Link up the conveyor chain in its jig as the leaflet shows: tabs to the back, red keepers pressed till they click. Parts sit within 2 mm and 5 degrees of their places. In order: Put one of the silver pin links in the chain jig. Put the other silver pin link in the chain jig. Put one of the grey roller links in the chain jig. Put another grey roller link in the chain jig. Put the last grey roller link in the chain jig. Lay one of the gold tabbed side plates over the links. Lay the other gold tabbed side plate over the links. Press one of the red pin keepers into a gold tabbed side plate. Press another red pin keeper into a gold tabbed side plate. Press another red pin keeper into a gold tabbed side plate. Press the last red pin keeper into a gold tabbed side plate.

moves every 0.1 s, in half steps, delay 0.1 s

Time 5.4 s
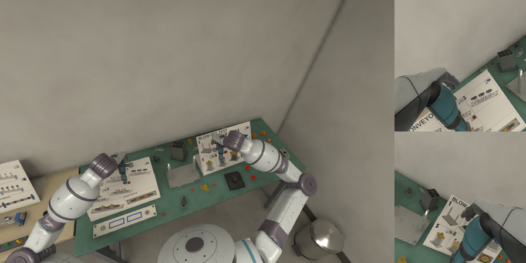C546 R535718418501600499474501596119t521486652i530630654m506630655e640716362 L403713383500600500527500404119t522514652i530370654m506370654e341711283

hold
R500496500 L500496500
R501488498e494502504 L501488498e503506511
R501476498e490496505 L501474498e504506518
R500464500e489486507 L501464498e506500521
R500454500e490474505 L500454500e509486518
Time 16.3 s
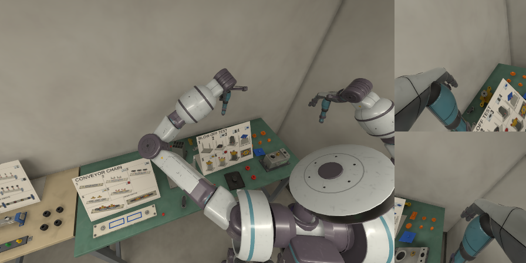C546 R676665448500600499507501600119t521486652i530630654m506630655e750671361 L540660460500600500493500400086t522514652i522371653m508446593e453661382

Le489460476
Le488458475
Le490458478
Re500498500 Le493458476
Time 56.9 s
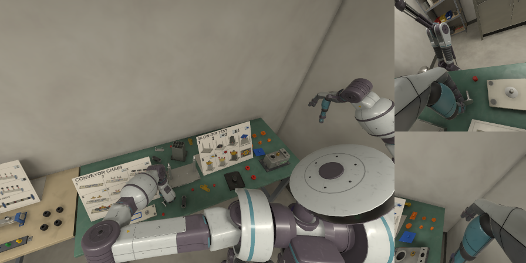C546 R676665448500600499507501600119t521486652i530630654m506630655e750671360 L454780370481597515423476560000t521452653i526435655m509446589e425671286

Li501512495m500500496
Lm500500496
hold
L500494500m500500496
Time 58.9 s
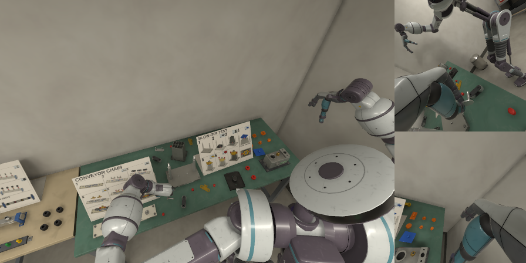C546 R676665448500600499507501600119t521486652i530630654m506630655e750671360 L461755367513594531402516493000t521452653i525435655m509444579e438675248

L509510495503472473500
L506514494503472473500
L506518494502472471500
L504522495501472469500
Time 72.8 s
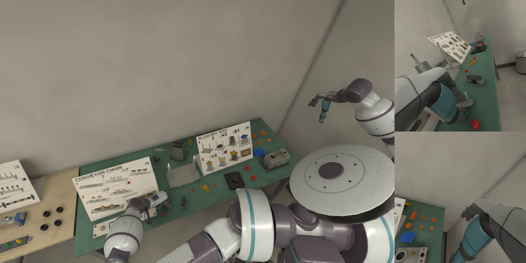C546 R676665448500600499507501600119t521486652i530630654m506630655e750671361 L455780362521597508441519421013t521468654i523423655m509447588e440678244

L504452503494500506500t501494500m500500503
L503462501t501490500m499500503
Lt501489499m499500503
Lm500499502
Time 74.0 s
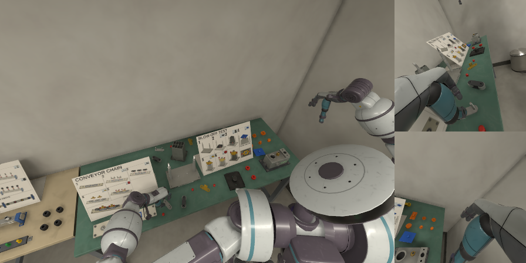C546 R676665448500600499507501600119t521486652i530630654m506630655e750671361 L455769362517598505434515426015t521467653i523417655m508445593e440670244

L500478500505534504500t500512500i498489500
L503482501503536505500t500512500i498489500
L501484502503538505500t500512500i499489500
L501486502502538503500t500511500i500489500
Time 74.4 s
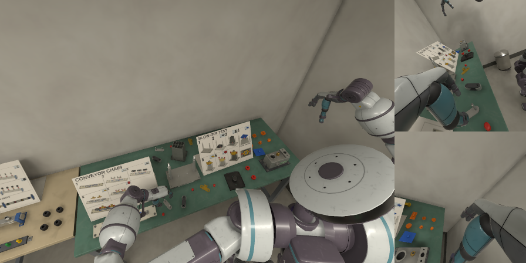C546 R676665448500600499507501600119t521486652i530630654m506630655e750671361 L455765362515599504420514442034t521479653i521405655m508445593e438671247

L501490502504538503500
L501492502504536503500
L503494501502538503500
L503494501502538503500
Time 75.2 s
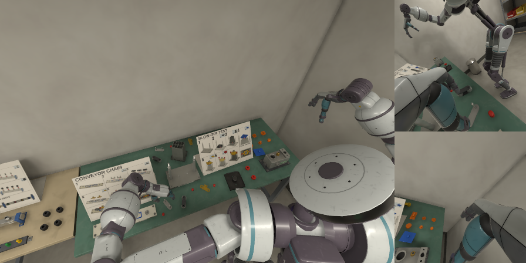C546 R676665448500600499507501600119t521486652i530630654m506630655e750671361 L456762362511599504401512494047t521488653i522396655m508445593e432672261

L501498502502538503500
L502498503504538503500e487506535
L502500503504536502500
L502500503504536503500
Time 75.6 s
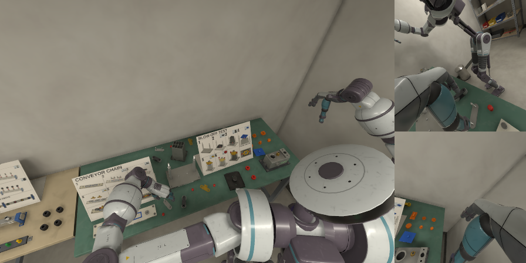C546 R676665448500600499507501600119t521486652i530630654m506630655e750671361 L456762362511599504402510518047t521488653i522396655m508445593e430672266

L501500502505538504500
L503500501506538503500
L503500501506538503500
L504502502505536502500e493506525
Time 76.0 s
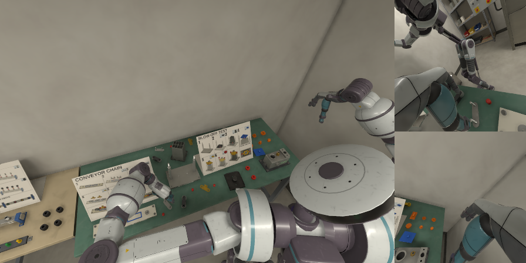C546 R676665448500600499507501600119t521486652i530630654m506630655e750671360 L456762363510599505410507543047t521488653i522396655m508445593e428672272

L502502503506536503500
L502504503506536503500
L502506503505532502500
L502508503505524502500
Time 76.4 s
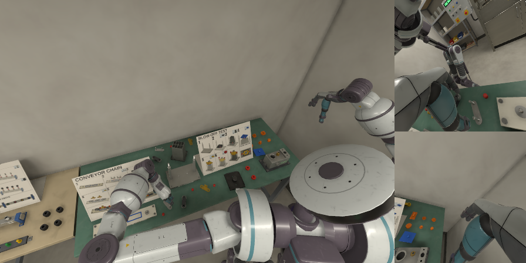C546 R676665448500600499507501600119t521486652i530630654m506630655e750671361 L457762363510599508425502567047t521488653i522396655m508445593e426673278

L501510502504516503500
L502510499503510501500
L502508499
hold
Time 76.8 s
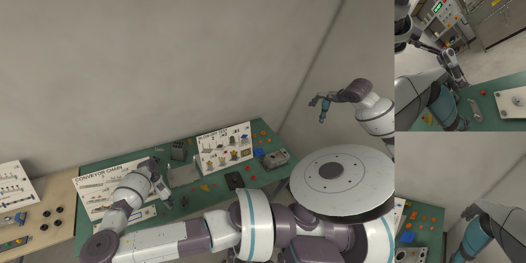C546 R676665448500600499507501600119t521486652i530630654m506630655e750671361 L457764364511599509431501572047t521488653i522396655m508445593e426673279

hold
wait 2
L494522497
L489542492501500502500
L492550493e498506505
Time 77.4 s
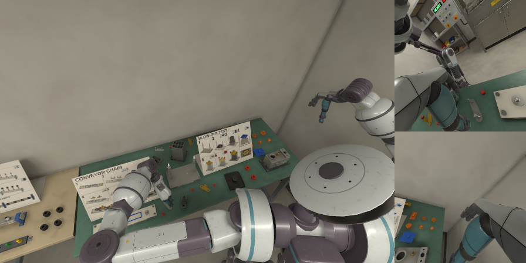C546 R676665448500600499507501600119t521486652i530630654m506630655e750671360 L457765364511599509431500572047t521488653i522396655m508445593e426673280

L496544498
L501540502
L500538500
L500528500
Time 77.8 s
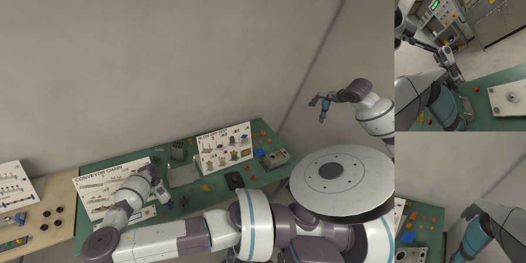C546 R676665448500600499507501600119t521486652i530630654m506630655e750671360 L456776363510599510431500572047t521488653i522396655m508445593e425674283

L500516500
hold
hold
L500500500t500496500
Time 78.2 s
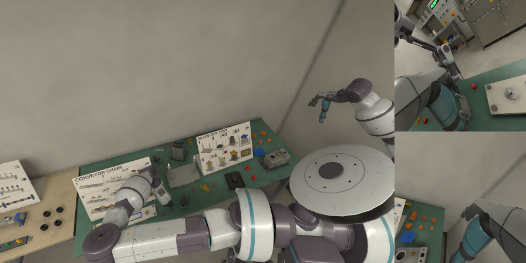C546 R676665448500600499507501600119t521486652i530630654m506630655e750671360 L456779363510599510431500572047t521488653i522396655m508445593e425674284

Lt500492500i500504500
Lt500489500i500507500
Lt500495500i500510500
Lt500497500i500505500
Lt500501500i500501500
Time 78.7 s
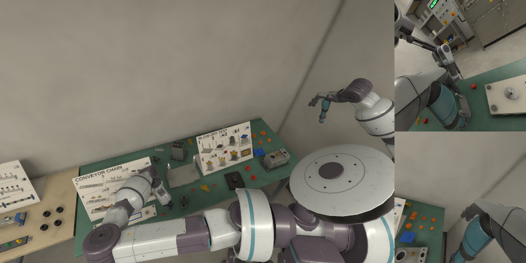C546 R676665448500600499507501600119t521486652i530630654m506630655e750671361 L456779363510599510431500572035t521480653i521403655m508445593e425674284

Lt500496499i500503499m500500499
Lt501492499i501507499m500501496
Lt501491499i501509499
Lm500500496
Lt501490499i501510499m500500496
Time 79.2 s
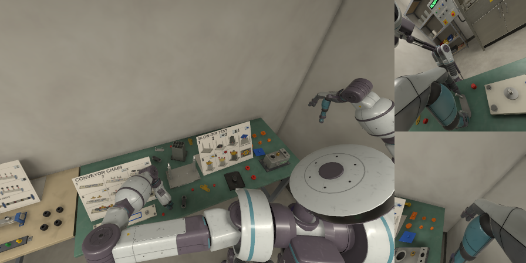C546 R676665448500600499507501600119t521486652i530630654m506630655e750671360 L456779363510599510431500572034t521479653i522404655m508446589e425674284

Lm500500496
Lt500490499m500500496
Lm500500496
L500494500498496501500
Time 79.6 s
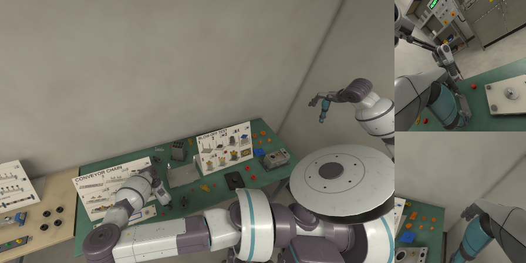C546 R676665448500600499507501600119t521486652i530630654m506630655e750671360 L456779363510599510431500572033t521479653i522404655m508446585e425674284

L499482498498492501500m500500496
L495468496500488500500
L490456494500480500500
L481444490498472501500m500499498e512500447
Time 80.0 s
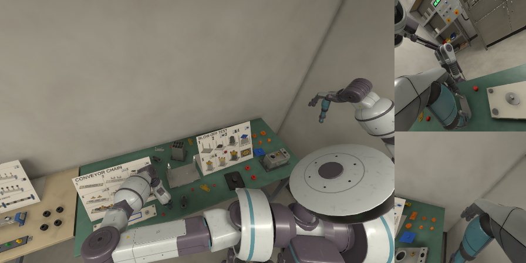C546 R676665448500600499507501600119t521486652i530630654m506630655e750671361 L455774362508599510425500566033t521479653i522404655m508446580e426673280

L467432486498466501500e516502436
L450430480497464499500e519498432
L432436474497462499500e521494431
L421448469499462498500e522494437
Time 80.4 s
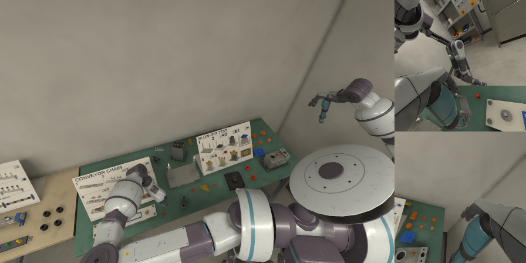C546 R676665448500600499507501600119t521486652i530630654m506630655e750671361 L447761359506599510413500549034t521479653i522404655m508445579e429673270

L413464464500462500500e522496442
L413484464498462501500e519498452
L418496468498462501500e518500458
L428512470500462500500
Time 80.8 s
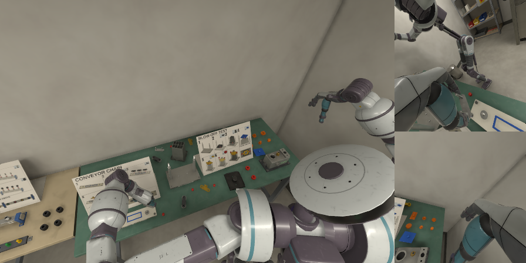C546 R676665448500600499507501600119t521486652i530630654m506630655e750671361 L430755353503599511403501524034t521479653i522404655m508445579e433672258

L436520472501462502500
L445526476502462503500
L451530479502464503500
L459536480501462502500
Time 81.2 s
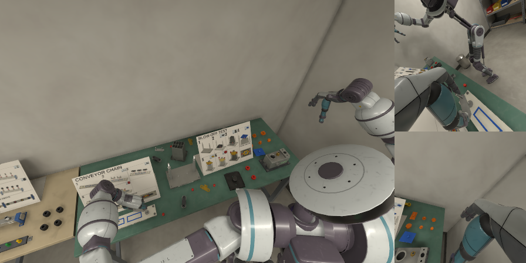C546 R676665448500600499507501600119t521486652i530630654m506630655e750671361 L416760347499599512400500494034t521479653i522404655m508445579e436673250

L463540484503462501500
L471546484503466501500
L478544489504472503500
L487538493504480503500
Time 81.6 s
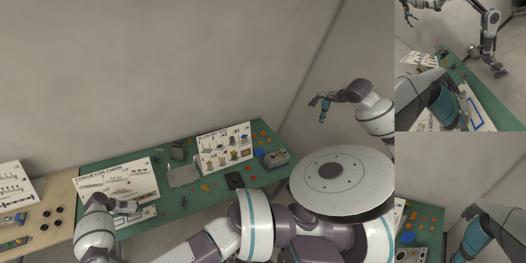C546 R676665448500600499507501600119t521486652i530630654m506630655e750671361 L410768344497599512404500473034t521479653i522404655m508445579e438675247

L494530497501488502500
L497518499501494502500
L500508500
hold
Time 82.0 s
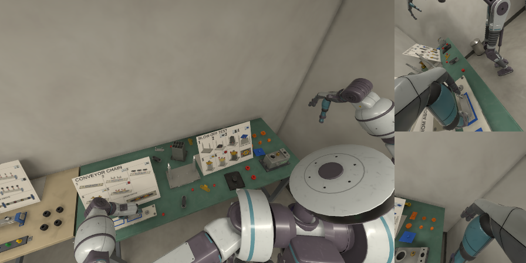C546 R676665448500600499507501600119t521486652i530630654m506630655e750671361 L409773343495599513406499465034t521479653i522404655m508445579e439677246

hold
hold
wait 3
L499502498509500500500
L501506493524500502500e528542456
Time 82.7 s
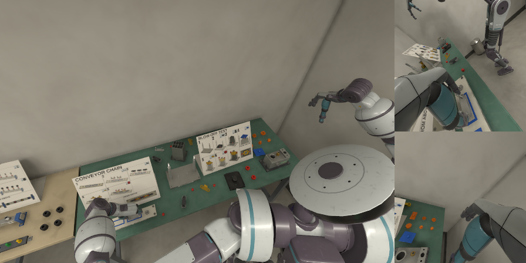C546 R676665448500600499507501600119t521486652i530630654m506630655e750671361 L409774343494599513406499465034t521479653i522404655m508445579e439677245

L500510488529500502500
L500508491
L499504498
L499504503
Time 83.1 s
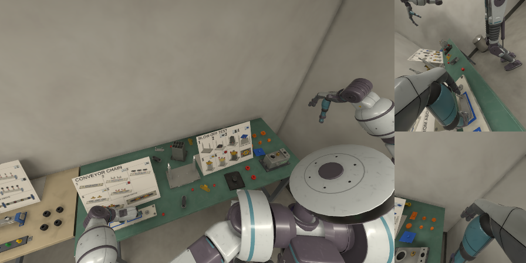C546 R676665448500600499507501600119t521486652i530630654m506630655e750671361 L409775342494596527406503465034t521479653i522404655m508445579e444684238

L500504500500500500500
L500502496
L499500494498500501500
L498500497493500499500
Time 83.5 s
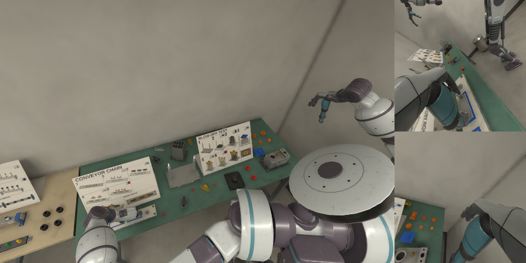C546 R676665448500600499507501600119t521486652i530630654m506630655e750671361 L409776342494596527406503465034t521479653i522404655m508445579e444684238

L499500503488500500500
L499502507486500499500
L499502510484500500500
L499502510483500498500
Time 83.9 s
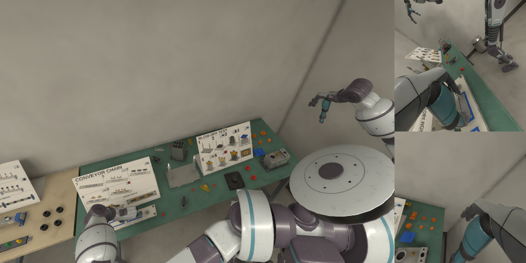C546 R676665448500600499507501600119t521486652i530630654m506630655e750671361 L409776342494598519406501465034t521478653i522404655m508445579e441680243

L499502507487500498500
hold
hold
hold
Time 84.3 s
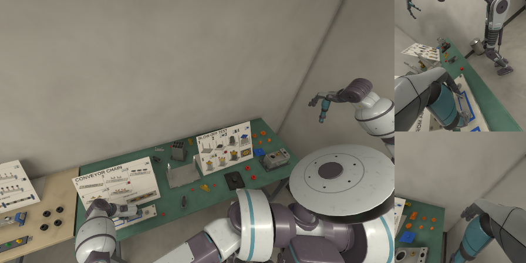C546 R676665448500600499507501600119t521486652i530630654m506630655e750671361 L409776343495599512406500465034t521478653i522404655m508445579e439679246

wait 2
Lt501493499i501507499
Lt500498500i500502500
Lt500501500i500499500
hold
Lt500501500i500499500
Lt500501500i500499500
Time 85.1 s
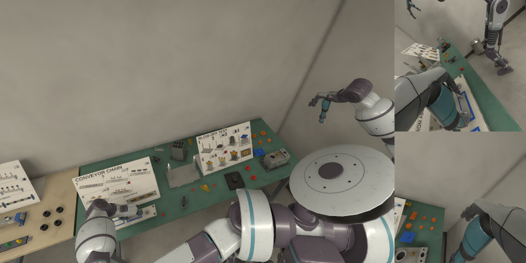C546 R676665448500600499507501600119t521486652i530630654m506630655e750671361 L409776343495599513406500465037t521480653i521402655m508445579e439679246

Lt500503500i500497500
Lt500506500i500495500m500501504
Lt500505500i500497500m500501508
Lt500503500m500502509
L500498500m500500508
L500490500m500499506
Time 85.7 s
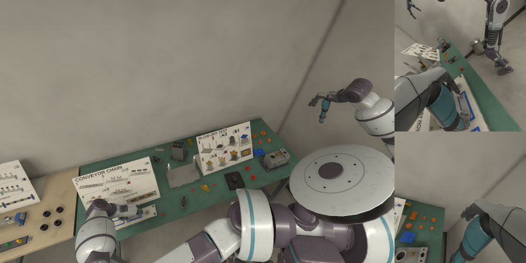C546 R676665448500600499507501600119t521486652i530630654m506630655e750671361 L409776343495599513406500465043t521485653i521398655m508447587e439679246

L500480500m500499504
L500470500
L501462502500498500500m500500501
L505448504499492498500m500500501
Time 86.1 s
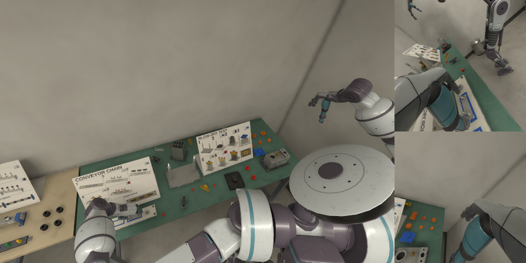C546 R676665448500600499507501600119t521486652i530630654m506630655e750671361 L409772343495599513406499465044t521486653i521398655m508446592e439677245

L508434509498484497500t501502500i500498500
L511418519497474495500i500497500
L514408529496466493500
L515406540493462492500
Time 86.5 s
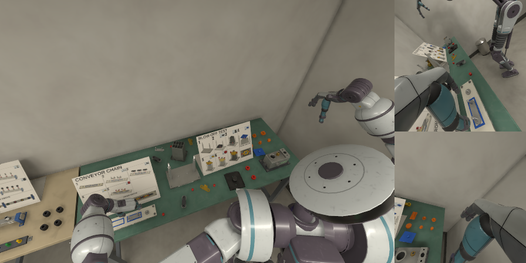C546 R676665448500600499507501600119t521486652i530630654m506630655e750671361 L410758346495599510412501453046t522487653i521396655m508446593e442671241

L515410547493462492500t500501500
L513414552493462492500
L514418557494462494500
L513420559494462494500
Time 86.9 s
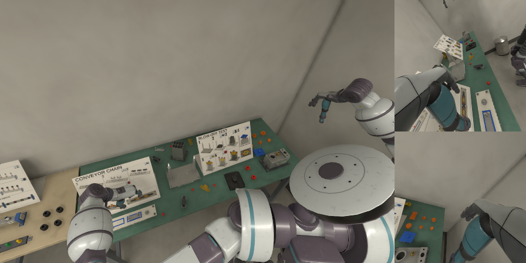C546 R676665448500600499507501600119t521486652i530630654m506630655e750671361 L413739355498600504428502431047t522488653i521396655m508446593e442663242

L515422563495462496500
L512426567495462496500
L512430569495462496500
L510436570496462497500
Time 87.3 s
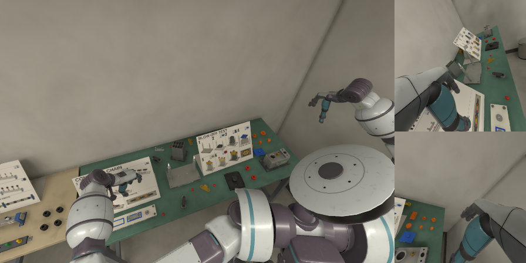C546 R676665448500600499507501600119t521486652i530630654m506630655e750671361 L416724368501600499449500414047t522488653i521396655m508446593e440654247

L509440573495460498500
L509444573496462500500
L510448575497462499500
L509452573498462501500
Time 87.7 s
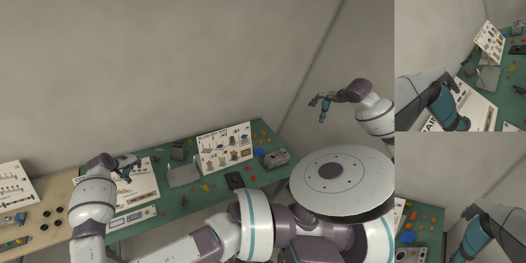C546 R676665448500600499507501600119t521486652i530630654m506630655e750671361 L418711382503600495473496404047t522488653i521396655m508446593e438644255

L507458574498460501500
L507462574498460501500
L507466574498460501500
L505472573499462503500
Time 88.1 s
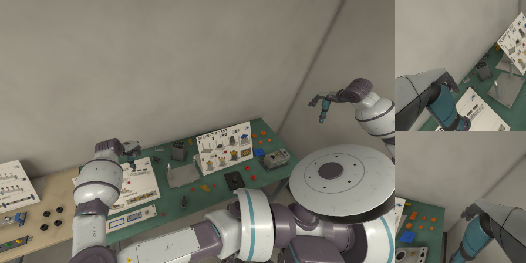C546 R676665448500600499507501600119t521486652i530630654m506630655e750671361 L419703397505600494501494400047t522488653i521396655m508446593e437634266

L505476573499462503500
L504480571502460503500
L505486566502462503500
L503492542502476503500
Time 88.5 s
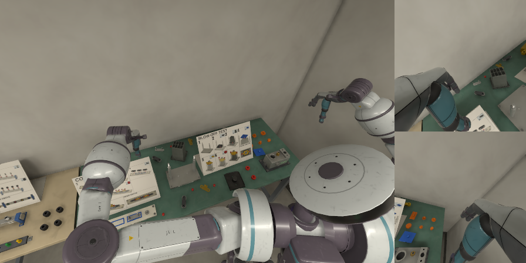C546 R676665448500600499507501600119t521486652i530630654m506630655e750671361 L421698412505600495528494404047t522488653i521396655m508446593e437625279

L500498516
hold
hold
hold
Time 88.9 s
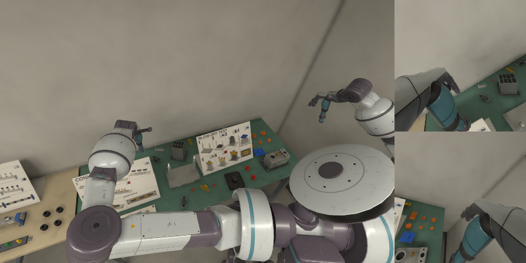C546 R676665448500600499507501600119t521486652i530630654m506630655e750671361 L421697416505600495535494406047t522488653i521396655m508446593e437624281

L500500500500500500500
L501500506500498500500
L502498529500484500500
L503498551501470502500
